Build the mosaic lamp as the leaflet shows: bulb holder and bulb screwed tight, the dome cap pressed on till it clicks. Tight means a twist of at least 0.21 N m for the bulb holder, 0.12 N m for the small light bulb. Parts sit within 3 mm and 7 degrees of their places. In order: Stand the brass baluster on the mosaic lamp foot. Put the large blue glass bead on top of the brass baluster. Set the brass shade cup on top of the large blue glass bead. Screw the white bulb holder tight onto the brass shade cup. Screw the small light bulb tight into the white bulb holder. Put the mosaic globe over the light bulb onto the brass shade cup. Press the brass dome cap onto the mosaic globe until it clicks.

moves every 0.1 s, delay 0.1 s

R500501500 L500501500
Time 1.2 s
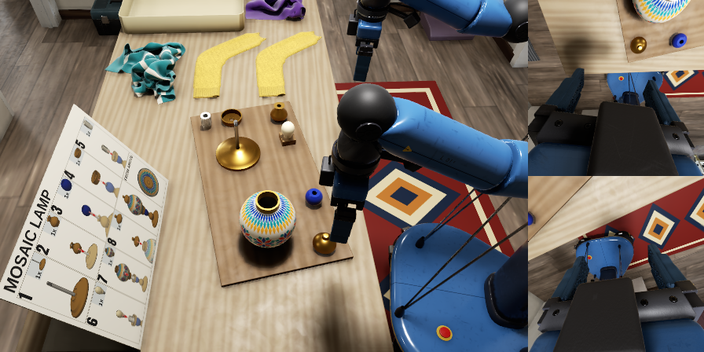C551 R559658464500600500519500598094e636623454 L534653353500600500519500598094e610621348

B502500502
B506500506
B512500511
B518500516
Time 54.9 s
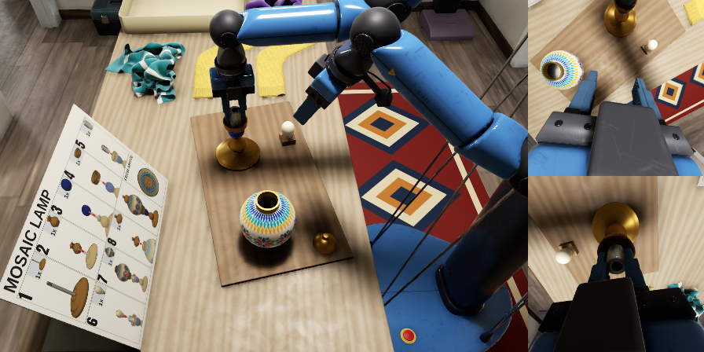C551 R483678440500600500400500495026e562609447 L523646411465590526559500580056e604622351

R499505498500560500500
R499505498500559500500
R498505499500559500500
R498506499500559500500
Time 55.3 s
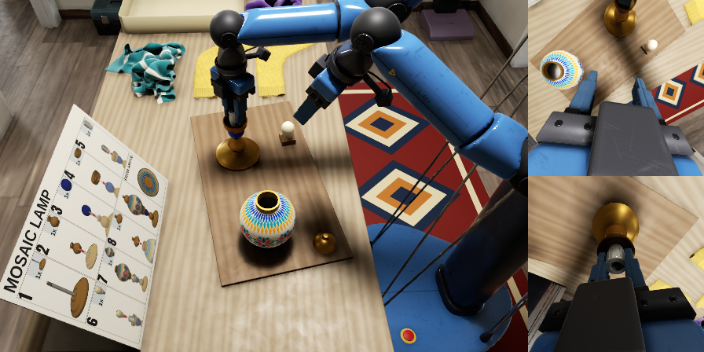C551 R483678440500600500433500575026e562609447 L523646411465590526559500580056e604622351

R498506499500560501500
R498506499500560501500
R498505500500559500500
R498505500500559500500
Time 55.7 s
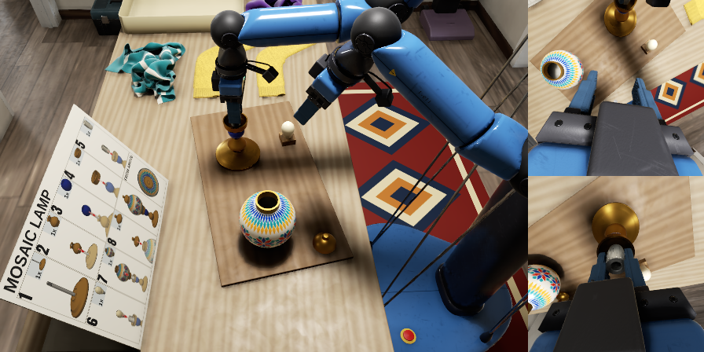C551 R483678440500600500517500598026e562609447 L523646410465590526559500580056e604622351

R498505500500559500500
R498505500500559500500
R498505500500560500500
R498505500500560500500
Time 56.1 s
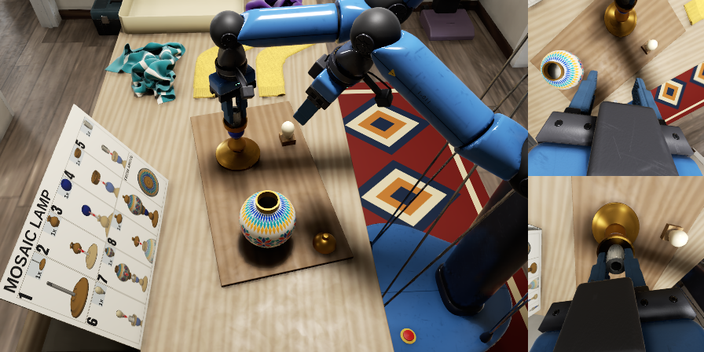C551 R483678440500600500588500548026e562609447 L523646410465590526559500580056e604622351

R498505501500559500500
R499505501500559500500
R499505501500559500500
R499505501500559500500
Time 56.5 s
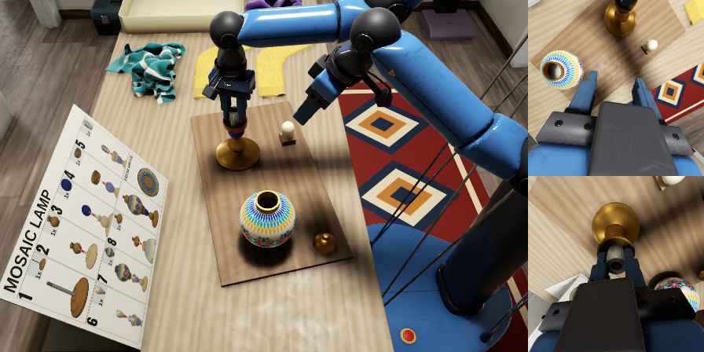C551 R483678440500600500587500451026e562609447 L523646410465590526559500580056e604622351

R499505501500559500500
R500505501500555500515
R500505500500534500511
R500505500500512500500
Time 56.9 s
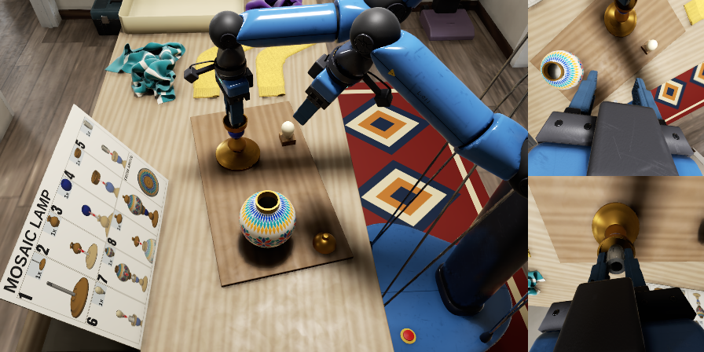C551 R483678440500600500534500406026e561609447 L523646410465590526559500580056e604622351

hold
hold
hold
hold
hold
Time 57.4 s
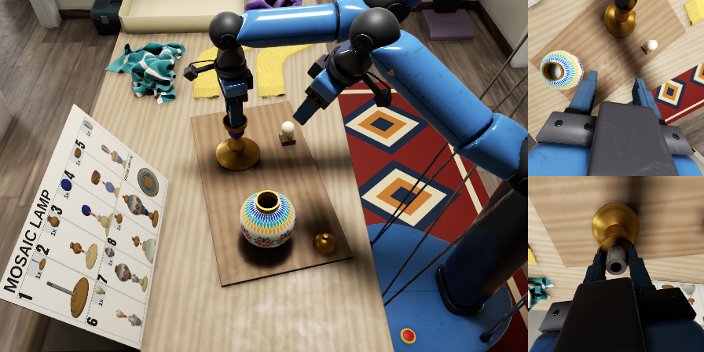C551 R483679440500600500530500405037e561609447 L523646410465590526559500580056e604622351

R500504500500475500500
R500504500500450500500
R500503500500442500500
R501503500500442500500
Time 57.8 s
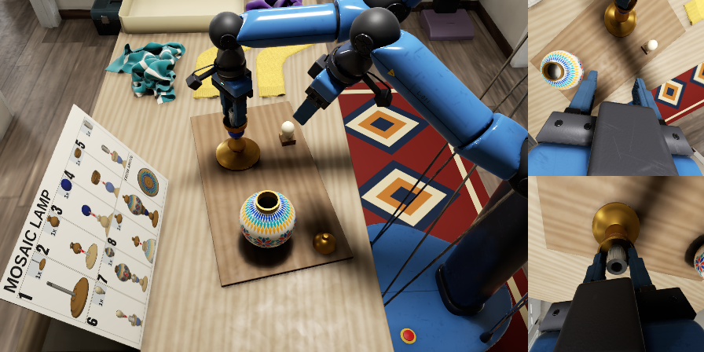C551 R482679440500600500571500430037e561609447 L523646410465590526559500580056e604622351

R501504500500442500500
R500504500500442500500
R500504500500442500500
R500503500500442500500
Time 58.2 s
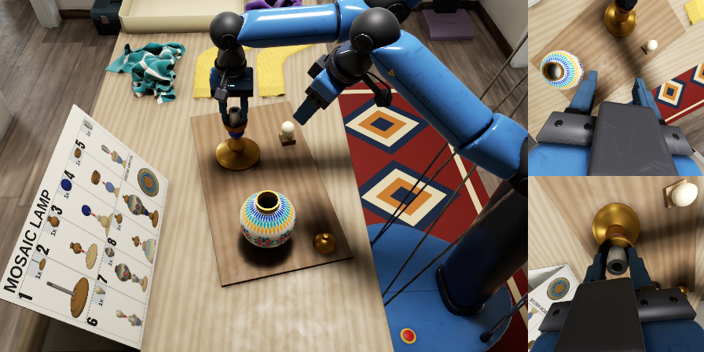C551 R483679440500600500597500523037e562609447 L523646410465590526559500580056e604622351

R500503500500442500500
R500504500500441500500
R500504500500441500500
R500504500500442500500
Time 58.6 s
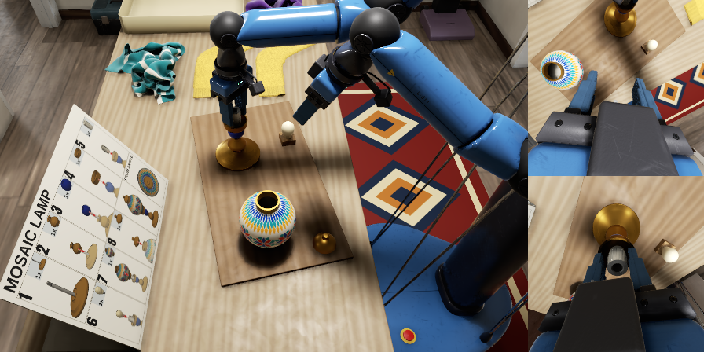C551 R483679440500600500552500585037e562609447 L523646410465590526559500580056e604622351

R500503500500442500500
R500503500501442500500
R500503500501442500500
R501504500500441500500
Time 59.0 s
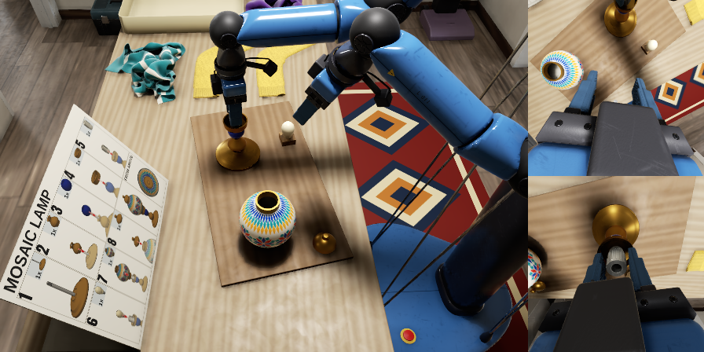C551 R482678440500600500467500594037e562609447 L523646410465590526559500580056e604622351

R501504500500442500500
R500504500500442500500
R500503500500442500500
R500503500500441500500
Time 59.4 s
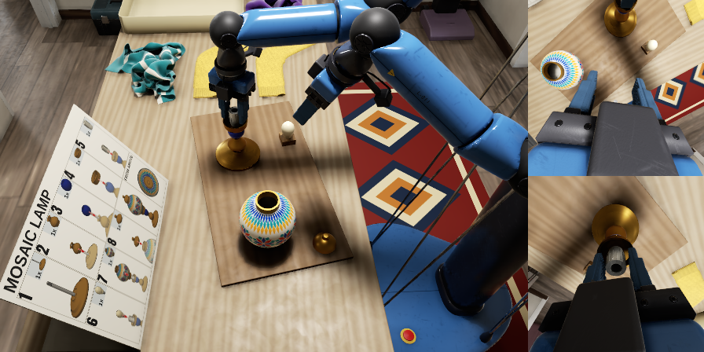C551 R483678440500600500403500522037e562609447 L523646410465590526559500580056e604622351

R500504500501441500500
R500504500501442500500
R500504500500442500500
R500503500500442500474
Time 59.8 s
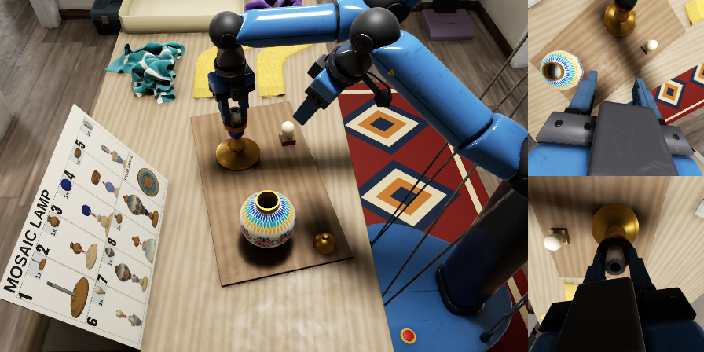C551 R483678440500600500422500437037e561609447 L523646410465590526559500580056e604622351

R500503500500441500500
R501504500500446500500
R501504500500467500500
R500504500500489500500
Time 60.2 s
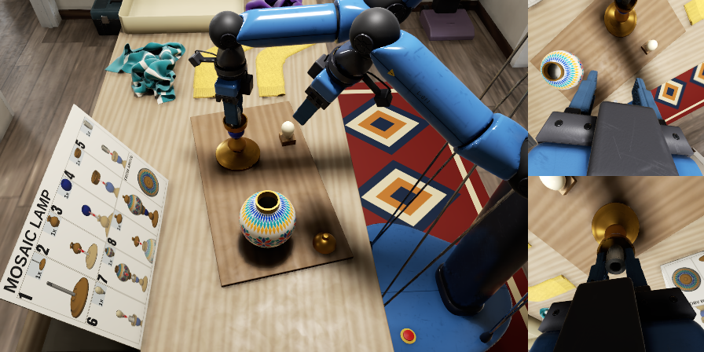C551 R483678440500600500484500401026e562609447 L523646411465590526559500580056e604622351

hold
R500504500500504500500
R500504500500525500500
R500504499500547500500
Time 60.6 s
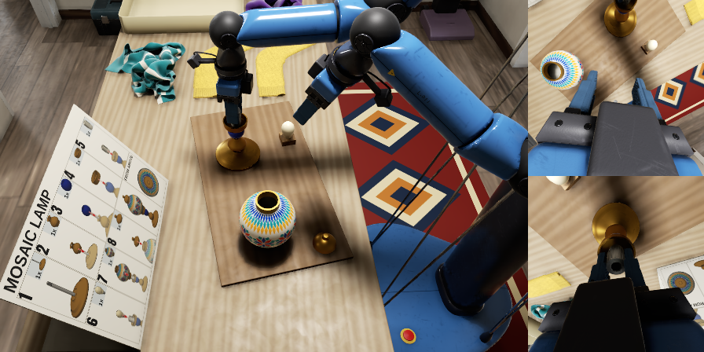C551 R483678440500600500478500402026e561609447 L523646411465590526559500580056e604622351

R500504499500556500500
R500505499500558500500
R500505499500559500500
R499505499500559501500
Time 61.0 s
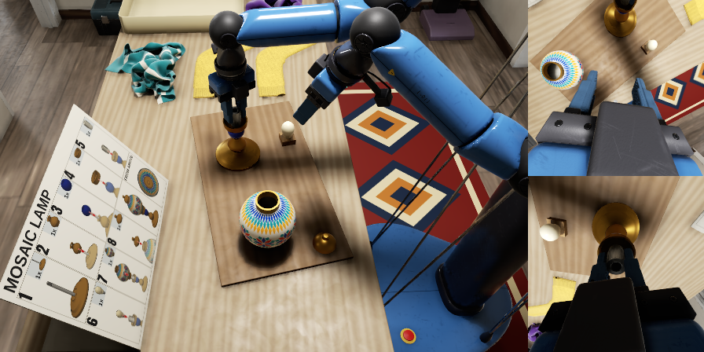C551 R483678440500600500412500452026e561609447 L523646411465590526559500580056e604622351

R499505499500558501500
R499505499500558501500
R499505499500559501500
R499505499500559501500
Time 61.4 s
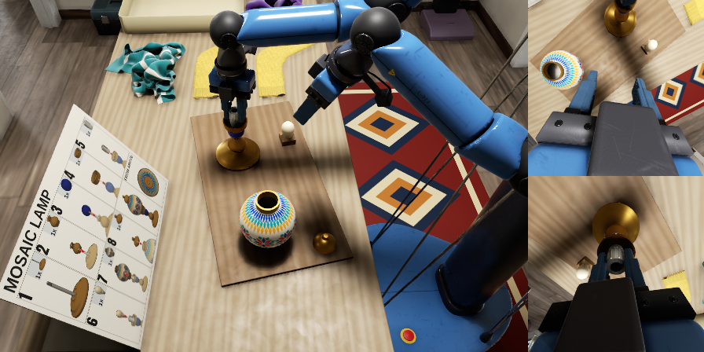C551 R483678440500600500408500539026e561609447 L523646411465590526559500580056e604622351

R498505499500558501500
R498505499500558500500
R498505499500558500500
R498505499500558501500
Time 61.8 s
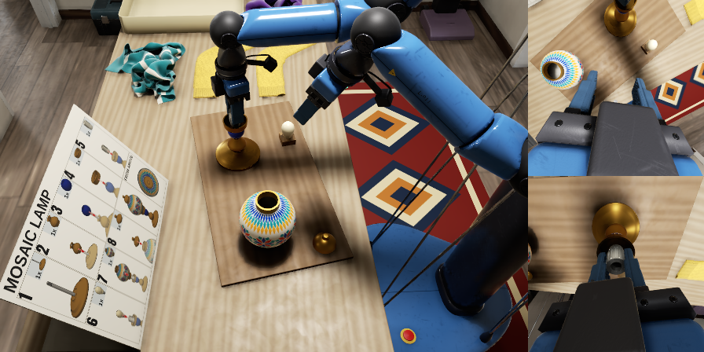C551 R483678440500600500484500599026e561609447 L523646410465590526559500580056e604622351

R498505500500559500500
R498505500500559500500
R498505500501558500500
R498505500500558500500
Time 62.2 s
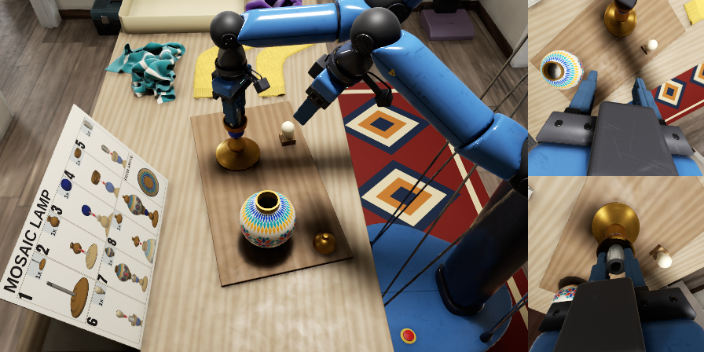C551 R483678440500600500559500581026e562609447 L523646410465590526559500580056e604622351

R498505500500559500500
R499505500500559500500
R499505501500558500500
R499505501500558500500
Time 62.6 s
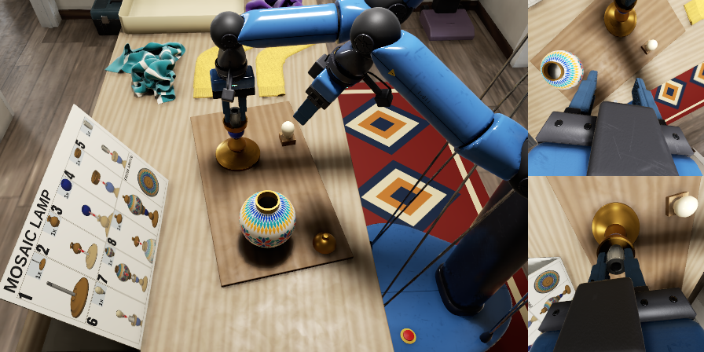C551 R483679440500600500600500494026e562609447 L523646410465590526559500580056e604622351

R499505501500558500500
R499505500500558500500
R499505500500559500500
R500505500500554500515
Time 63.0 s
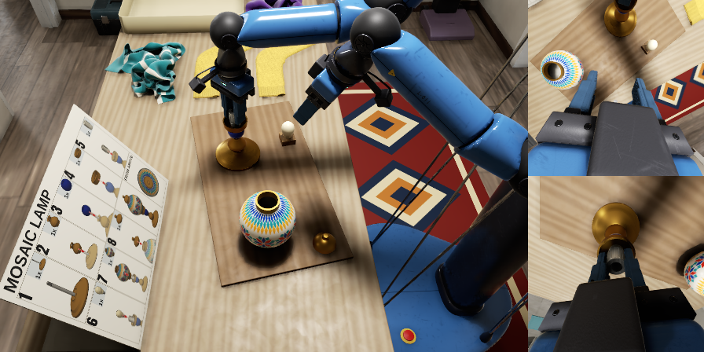C551 R483679440500600500566500425026e562609447 L523646410465590526559500580056e604622351

R500505500500534500512
hold
R500505500
hold
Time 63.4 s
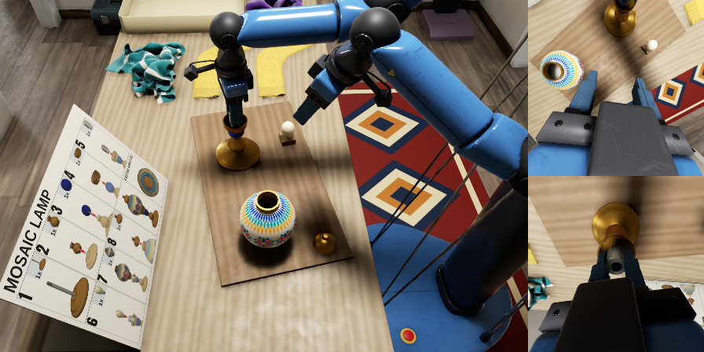C551 R483679440500600500530500405030e562609447 L523646410465590526559500580056e604622351

hold
hold
hold
R500503500500477500500
R500503500500454500500
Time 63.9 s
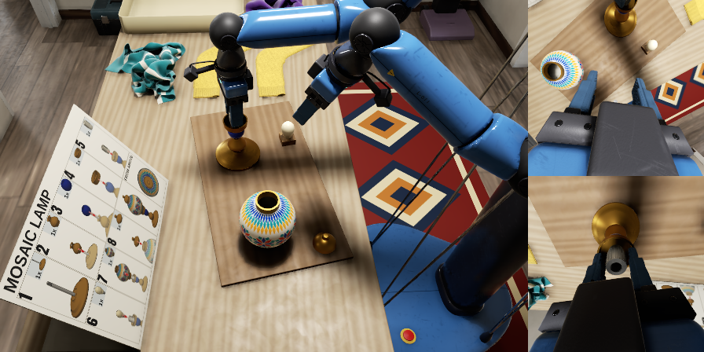C551 R483679440500600500531500405038e561609447 L523646410465590526559500580056e604622351

R500504500500446500500
R501504500500446500500
R501504500500446500500
R500503500500446500500
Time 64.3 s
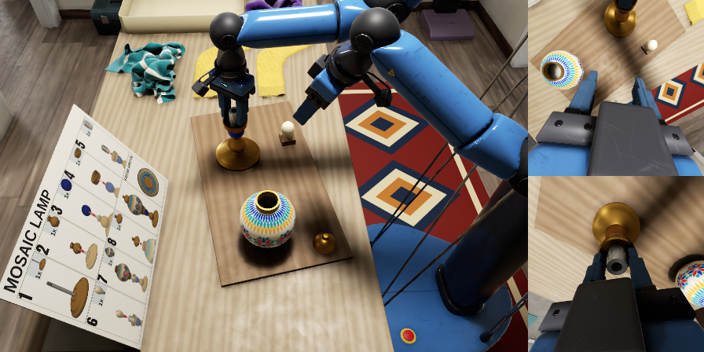C551 R483679440500600500592500462038e562609447 L523646410465590526559500580056e604622351

R500503500500446500500
R500503500500446500500
R500504500500445500500
R500504500500445500500
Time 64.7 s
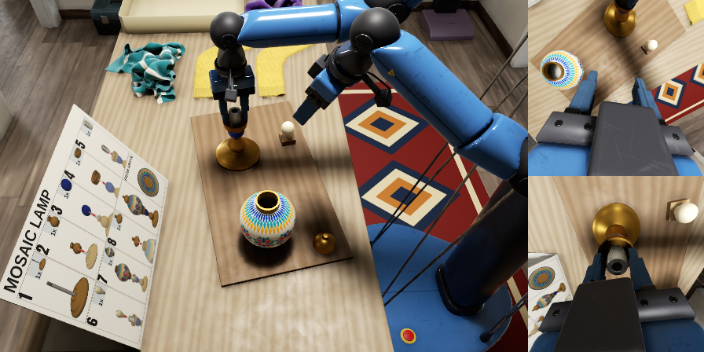C551 R483679440500600500594500533038e562609447 L523646410465590526559500580056e604622351

R500503500500446500500
R500503500500446500500
R500503500501446500500
R500504500501446500500
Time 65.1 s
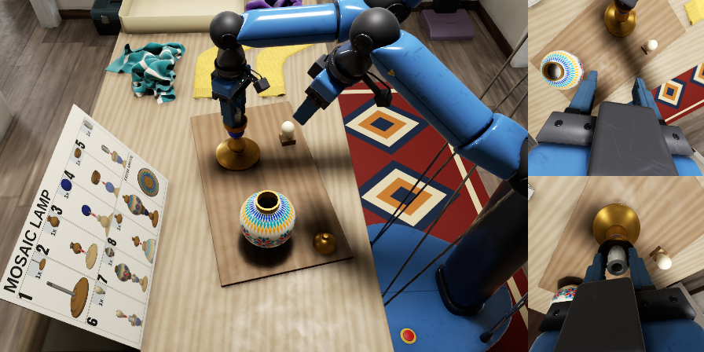C551 R483679440500600500528500596038e562609447 L523646410465590526559500580056e604622351

R501504500500446500500
R501503500500446500474
R500503500500446500500
R500504500500450500500
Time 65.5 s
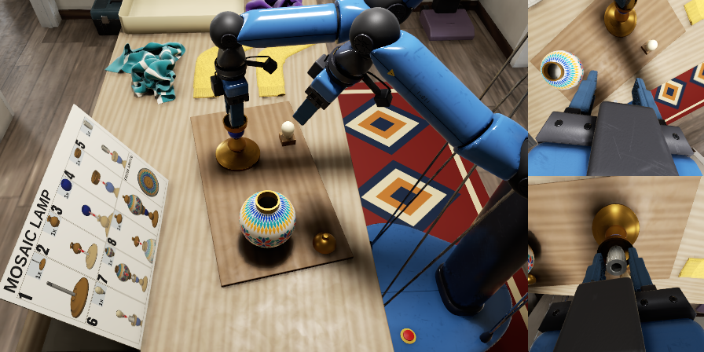C551 R483678440500600500448500585038e562609447 L523646410465590526559500580056e604622351

R500504500500469500500
R500504501501489500500
hold
R500504501500504500500
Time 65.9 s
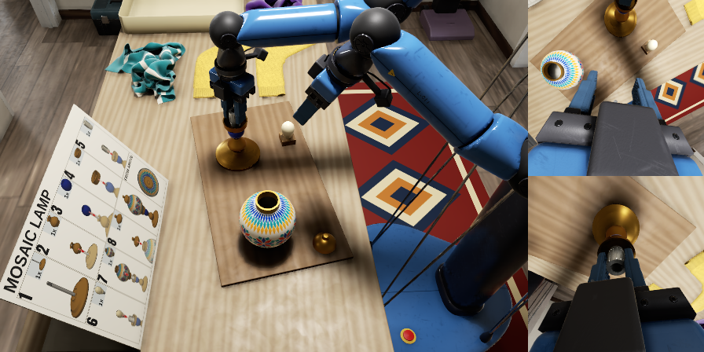C551 R483678440500600500420500560027e561609447 L523646410465590526559500580056e604622351

R500504501500523500500
R500504501500543500500
R500505500500552500500
R500505500500553500500
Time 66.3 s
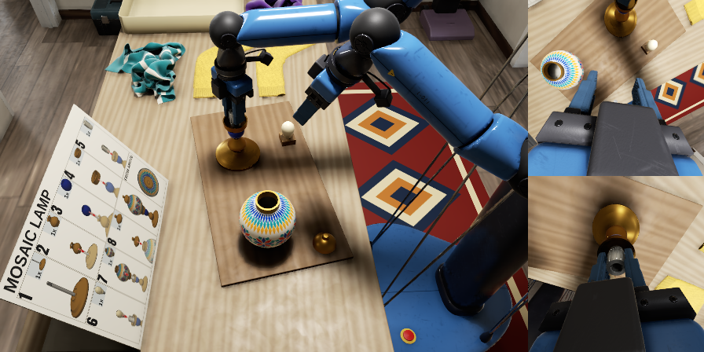C551 R483679440500600500453500588026e562609447 L523646410465590526559500580056e604622351

R500505500500553500500
R500505500500553500500
R500505500500553500500
R500505500500553500500
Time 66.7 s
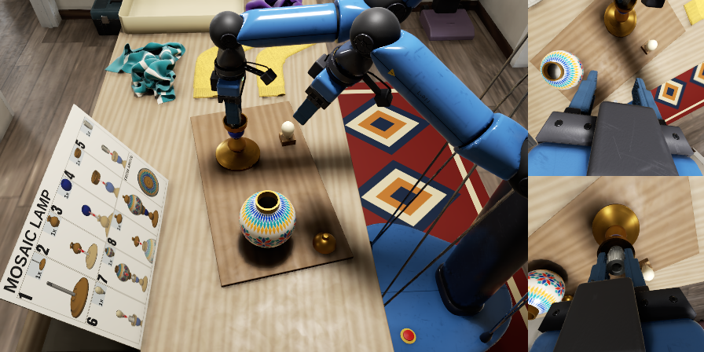C551 R483679440500600500523500597026e561609447 L523646411465590526559500580056e604622351

R500505499500553500500
R500505499500553500500
R500506499500553500500
R500505499500553500500
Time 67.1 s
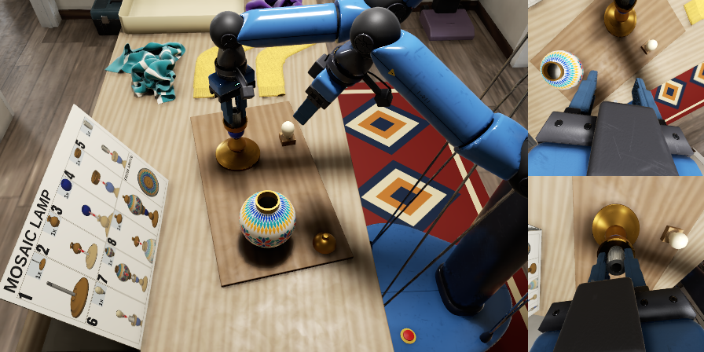C551 R483679440500600500591500541026e562609447 L523646411465590526559500580056e604622351

R499506499500553500500
R499506499500550500500
R499506499500531500500
R499505499500511500500
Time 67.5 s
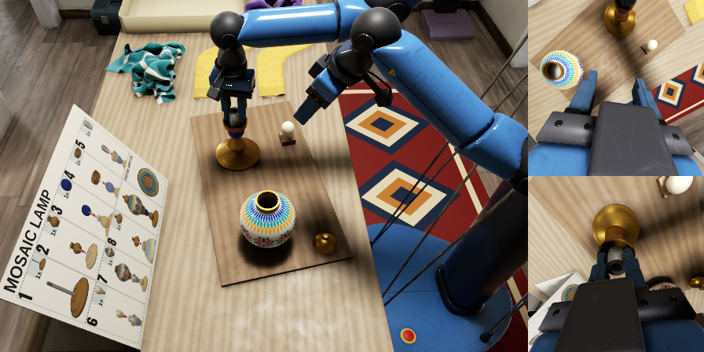C551 R483679440500600500597500474026e561609447 L523646410465590526559500580056e604622351

hold
hold
R499505500500501500517
hold
hold
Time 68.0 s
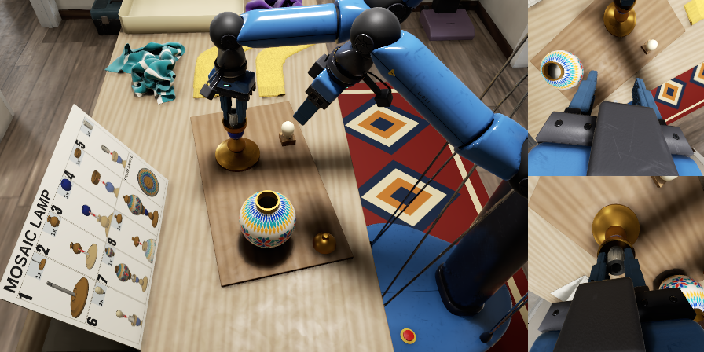C551 R483679440500600500594500465026e561609447 L523646410465590526559500580056e604622351

hold
hold
hold
hold
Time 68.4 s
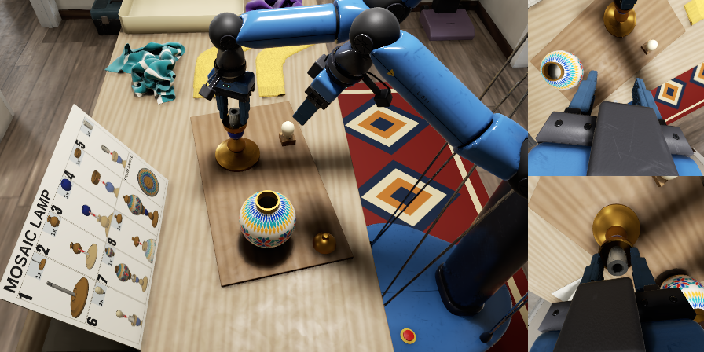C551 R482679440500600500594500465043e561609447 L523646410465590526559500580056e604622351

hold
hold
hold
R500492500 L495509491500498499504
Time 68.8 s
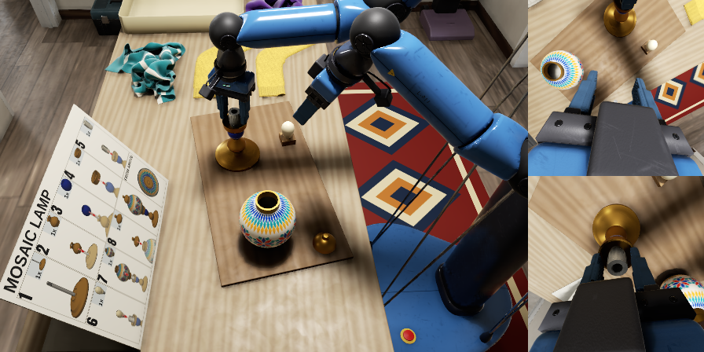C551 R483679440500600500594500465043e561609447 L523646410465590526559500580056e604622351

R501480500500498500500 L490514481499495498500
R505475501500491500500 L486519471498493497500
R511476503500482500505 L482523464498491496507
R516484506500471500500 L480525460498490495500
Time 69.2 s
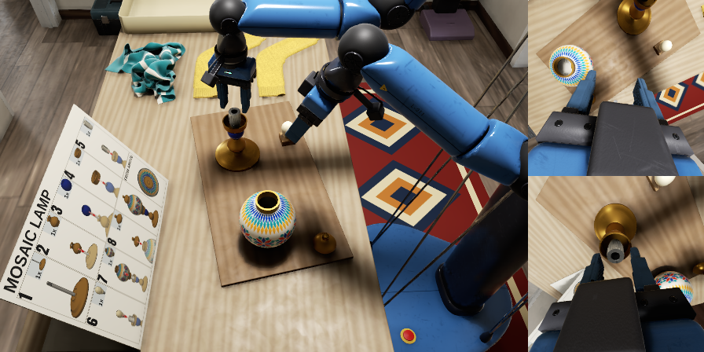C551 R484669441500600500597500474043e563610447 L518651401467592521553500585063e603622350

R520492508500463499503 L480524460497490496500
R523498509500460499500 L480523462497491496500
R524502509500459500500 L481522464497491496503
R524504509500460500500 L486519472498493497500
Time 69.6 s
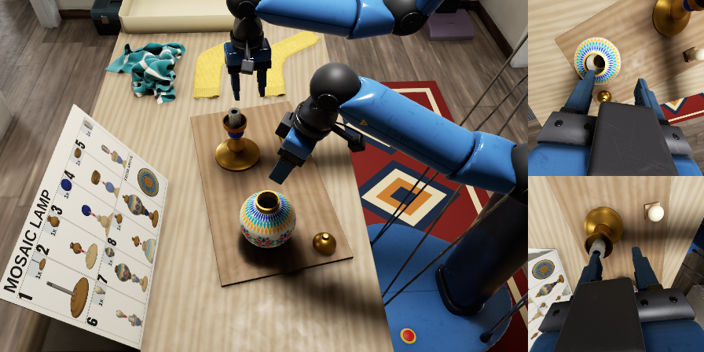C551 R494664445499600500593501537048e574616449 L508662381471595513538499592066e599622348

R524504509500460499500 L491514480498495498500
R523506509500460499500 L495508490
R521508508500459500503
R519511507500459500500 L500504500
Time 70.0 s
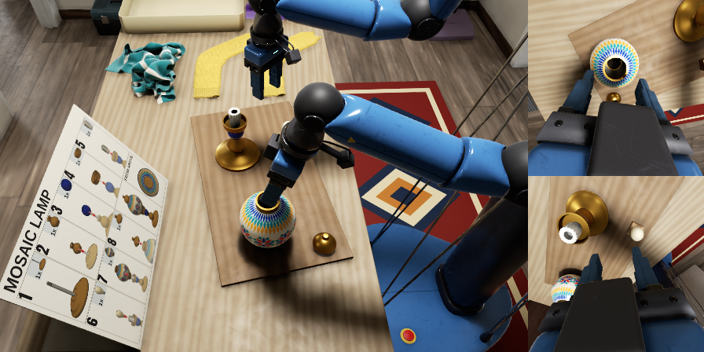C551 R504665449500600500554501584046e584619450 L505664376473596510534500594066e597621348

R517514506501460500500
R514518505501460500500
R512521504500460500503
R510524504500460499500
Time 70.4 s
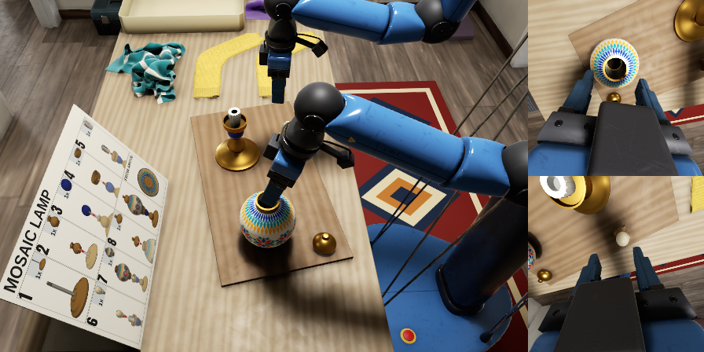C551 R510670451500600500503500600052e589621451 L505664376473596510534500594066e597621348

R508526503500459500500
R506527503500459500500
R507528503501460500500
R507527502500461500500
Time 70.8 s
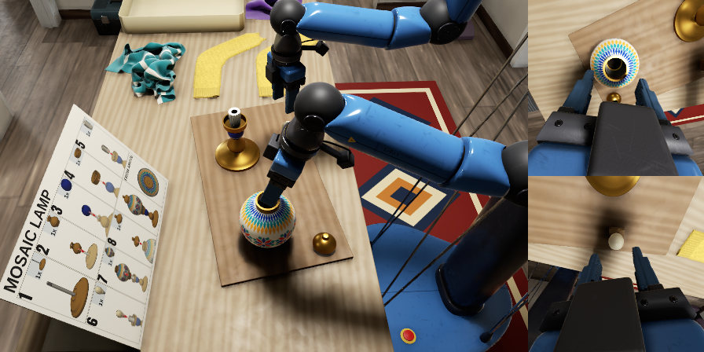C551 R514681452500600500437500578050e594622451 L505664376472596510534500594066e597621348

R506526502500463500500
R504521502500471501500
R503516501500480501500
R502510500500490500500
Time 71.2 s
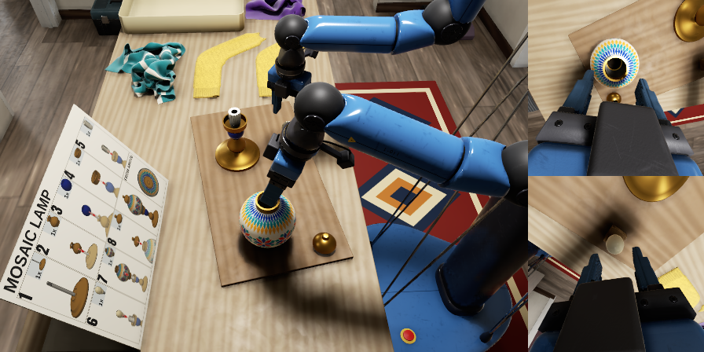C551 R516689453500600500410500543050e596622451 L505664376472596510534500594066e597621348

R501505500500497500500
hold
hold
R501514500
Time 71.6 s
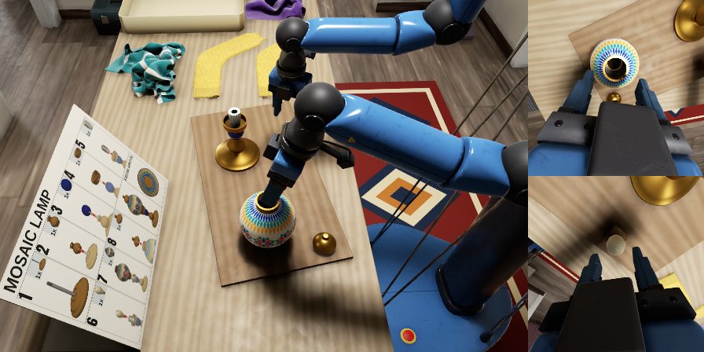C551 R516689453500600500409500540049e596622451 L505664376473596510534500594066e597621348

R501525500
R500531501
R500531501
R501526500
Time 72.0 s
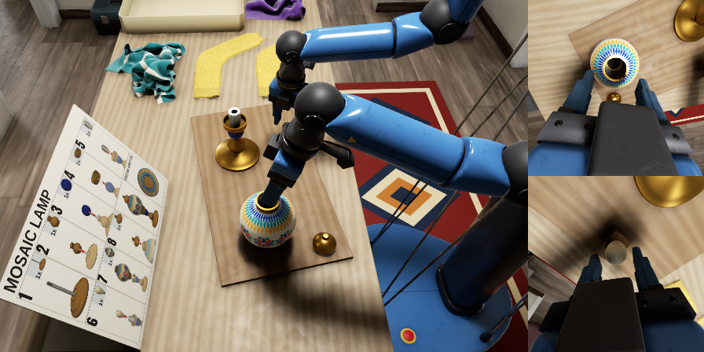C551 R517701453500600500409500541049e594622451 L505664376472596510534500594066e597621348

R500518500
R500511500
hold
hold
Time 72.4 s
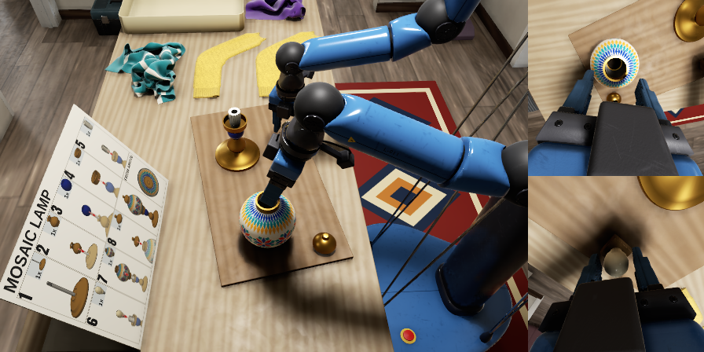C551 R517705453500600500409500541049e592621451 L505664376472596510534500594066e597621348

R500504500500500500497
R500504500
hold
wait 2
R501503500500500500497
